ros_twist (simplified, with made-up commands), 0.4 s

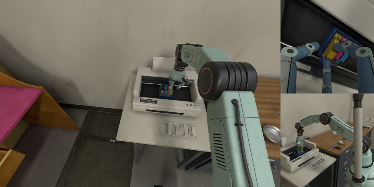R 618 76 138, -4 1 -100, -1 100 1, 37, tips 0 -27 146, 22 13 145, -23 12 146. Base. Camera 48 220 751, 62 8 -78, 13 -99 0

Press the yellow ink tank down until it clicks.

twist: {linear: {x: -0.001, y: 0.001, z: -0.021}, angular: {x: 0.00, y: -0.04, z: 0.01}}
gripper: {position: 0.039}
thumb: {thumb_x: 0.000, thumb_y: 0.000, thumb_z: 0.000}
index: {index_x: 0.001, index_y: -0.002, index_z: 0.003}
middle: {middle_x: -0.003, middle_y: 0.003, middle_z: 0.004}
cmd_vel: {linear: {x: 0.000, y: 0.000}, angular: {z: 0.000}}
